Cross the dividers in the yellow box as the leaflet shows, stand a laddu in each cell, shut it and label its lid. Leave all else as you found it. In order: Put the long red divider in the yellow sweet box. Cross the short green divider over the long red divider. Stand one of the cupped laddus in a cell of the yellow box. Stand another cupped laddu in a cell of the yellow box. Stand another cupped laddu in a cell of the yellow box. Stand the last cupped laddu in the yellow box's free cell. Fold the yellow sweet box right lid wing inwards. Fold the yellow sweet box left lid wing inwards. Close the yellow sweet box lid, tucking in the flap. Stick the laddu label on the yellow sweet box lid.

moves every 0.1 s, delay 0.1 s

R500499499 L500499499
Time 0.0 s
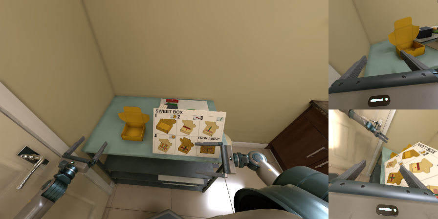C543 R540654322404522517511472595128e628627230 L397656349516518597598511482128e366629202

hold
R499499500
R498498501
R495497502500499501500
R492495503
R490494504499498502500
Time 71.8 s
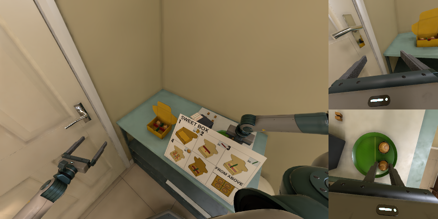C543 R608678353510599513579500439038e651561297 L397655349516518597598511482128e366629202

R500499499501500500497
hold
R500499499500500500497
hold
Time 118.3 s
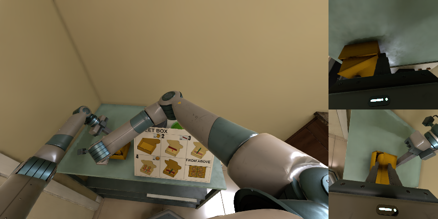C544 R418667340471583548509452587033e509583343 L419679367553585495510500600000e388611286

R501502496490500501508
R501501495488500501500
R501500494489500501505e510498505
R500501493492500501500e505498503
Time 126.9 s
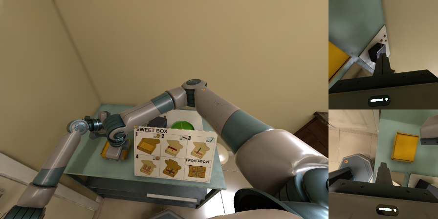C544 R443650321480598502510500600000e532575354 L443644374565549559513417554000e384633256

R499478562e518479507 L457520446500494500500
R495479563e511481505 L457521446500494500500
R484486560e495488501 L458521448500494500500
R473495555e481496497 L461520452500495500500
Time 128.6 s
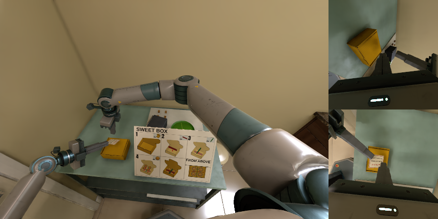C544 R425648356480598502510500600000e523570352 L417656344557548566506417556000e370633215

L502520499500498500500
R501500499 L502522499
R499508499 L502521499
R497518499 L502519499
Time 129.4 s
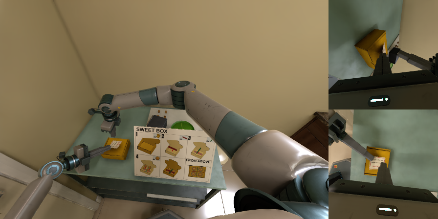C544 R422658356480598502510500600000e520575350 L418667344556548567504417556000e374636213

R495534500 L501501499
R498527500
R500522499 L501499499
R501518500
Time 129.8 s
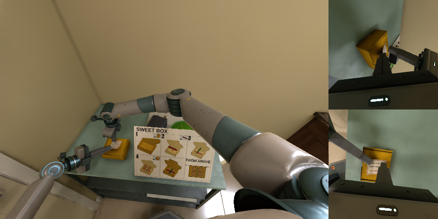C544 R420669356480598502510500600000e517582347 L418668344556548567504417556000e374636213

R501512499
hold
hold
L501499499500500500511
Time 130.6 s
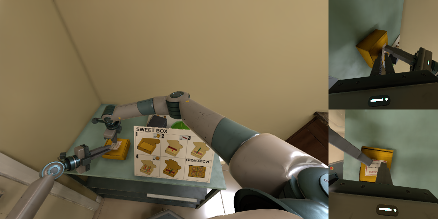C543 R420673356480598502510500600000e516585346 L418668344556548568504417556011e374636213

L498496496
L495493493
L492491489
L491489488
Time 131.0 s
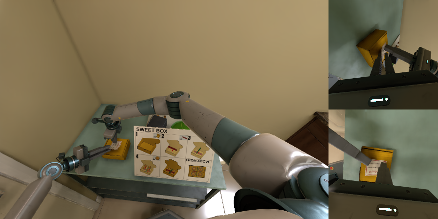C543 R420673356480598502510500600000e516585346 L417667343556548568504417556011e373636213

L493486490
L497485493
L499488496
L500492498
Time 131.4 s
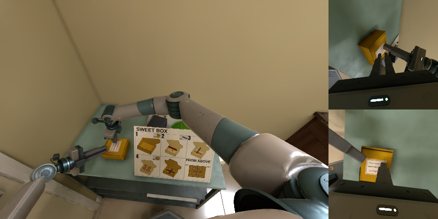C543 R420673356480598502510500600000e516585346 L414663340556548568504417556011e371633210

hold
hold
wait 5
L501499501
hold
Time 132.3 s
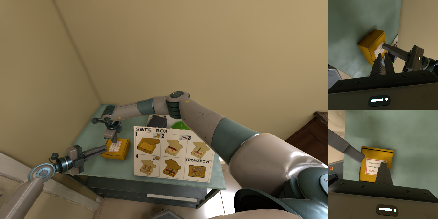C543 R420673356480598502510500600000e516585346 L414662340556548568504417556011e370633209

hold
hold
hold
L503500501501501503489
L507501503503502507500
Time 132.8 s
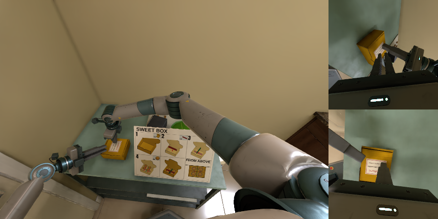C543 R420673356480598502510500600000e516585346 L414662340556548567504417556011e370633210

L512503507505504513500
L517504510506506517500
L524508515507507519500
L528510519506507518500
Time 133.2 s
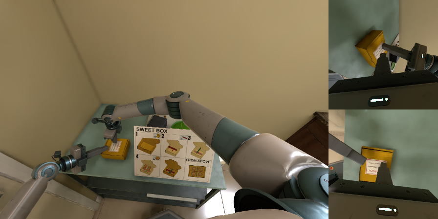C543 R420673356480598502510500600000e516585346 L417663342553551568515416552000e370633212

L528513520505505514500
L524513519503503508500e520514523
L516517513
L509518506
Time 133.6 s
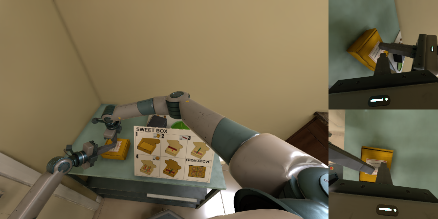C543 R420673356480598502510500600000e516585346 L425667348549556568532417546000e375637219

L504515494
L501509484
L499504477
L498502474
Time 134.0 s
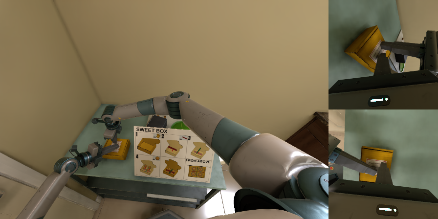C544 R420673356480598502510500600000e516585346 L427672348548555568533417545000e377639219

L497496480
L494491491
L485491512e493495514
L479494530e495496529
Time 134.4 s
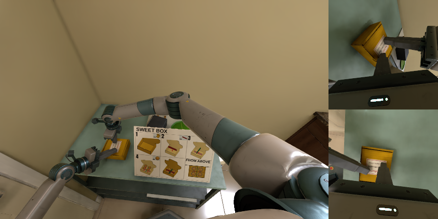C543 R420673356480598502510500600000e516585346 L425671342548556568533417545000e375637213

L481502530
L488507518
L495507499
L497505485
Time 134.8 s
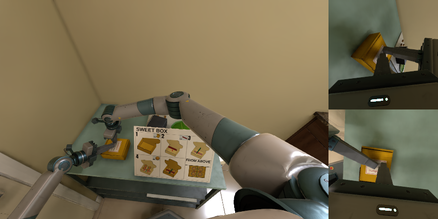C544 R420673356480598502510500600000e516585346 L420671350549556567533417545000e374636220

L498503477
L498502474
L501496477
L503490482
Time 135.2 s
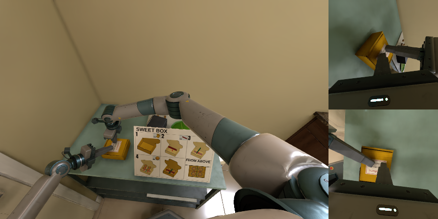C543 R420673356480598502510500600000e516585346 L419672345548555568532416544000e373635215

R500498499 L502483486
R497495498 L498478487
R492494492 L492468484e486486489
R487496486 L489458480500500500540
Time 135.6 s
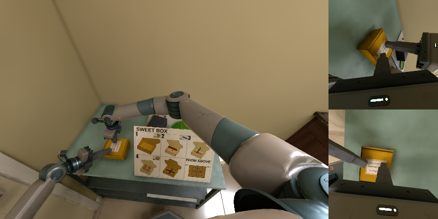C544 R420673356480598502510500600000e516585346 L419668340548556568533417545000e370633211

R488501486 L487447478
R493506490 L488441478
R498507496 L489439481e473470492
R500504498 L491442484e476472495
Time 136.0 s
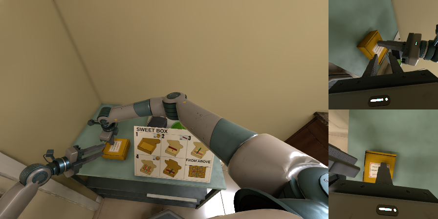C543 R416673353480598502510500599000e512585345 L415654334548556568532417545040e364626206

R501499498 L493453487
R503494498 L495465490
R516494497 L497479494
R527495497
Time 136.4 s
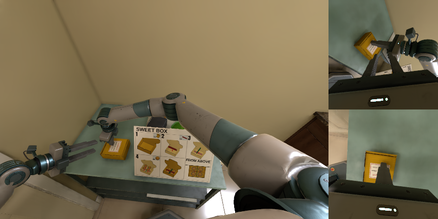C543 R416673352480598503510499599000e512585344 L412638330548556568533417546040e357618204

R528501497
R519506498
R509507498
R503504499 L500499499
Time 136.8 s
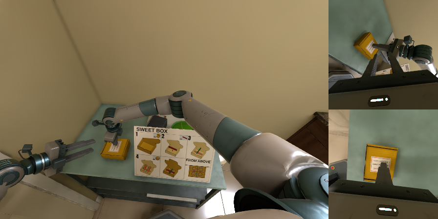C544 R423673351479598503510499599000e519585347 L411636329548556568533417545040e356617204

R502499499
R503493499
R503486499
R504476499
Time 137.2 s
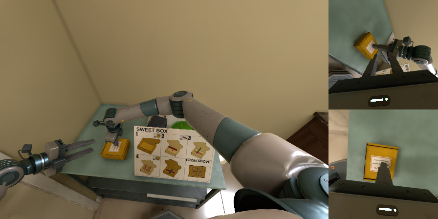C543 R424673351480598503510499599000e520585348 L411636329548556568532417545040e356616204

R505464499
R506454499499500500540
R507443499
R507437498
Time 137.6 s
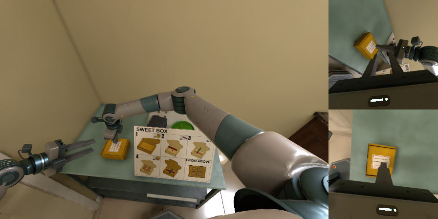C544 R425664351479598503510499599000e522580350 L411635329548556568532417545040e356616203

R508436499500500500500
R508440498
R507452498
R505464499
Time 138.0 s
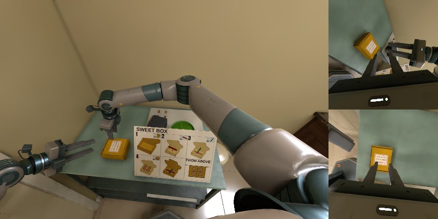C544 R426645351479598502510500599040e525569353 L411636329548556568532417545040e356616203

R504478499
hold
hold
hold
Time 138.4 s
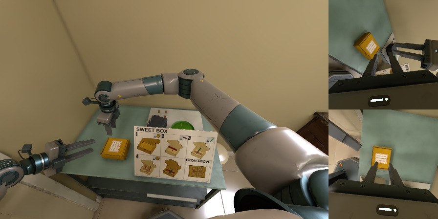C544 R427636351479598502510500599040e526564354 L411636329548556568532417545040e356616203

hold
R501499499
hold
hold
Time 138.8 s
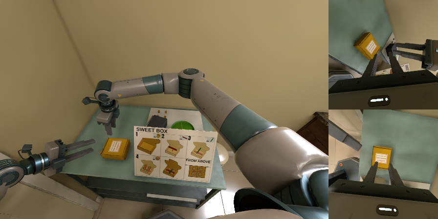C544 R427636351479598502510500599040e526563354 L411636329548556568532417545040e356616203

hold
hold
hold
hold
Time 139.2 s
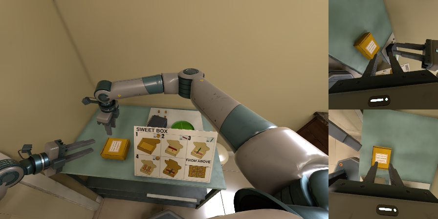C544 R427636351479598502510500600040e526563354 L411636329548556568532417545040e356616203

done
